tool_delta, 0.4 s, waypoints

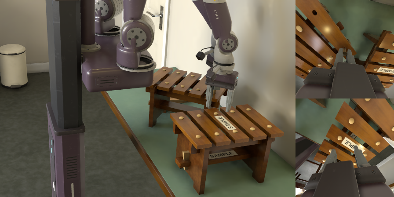R 268 590 1249, 0 100 0, 91 0 -42, 56. L 291 608 1462, 1 100 -1, 34 -1 -94, 14. Base. Camera 842, 2 42 91, 100 -5 0

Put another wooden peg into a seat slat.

R501499500501500500500 L500500511500500500486 B500500500
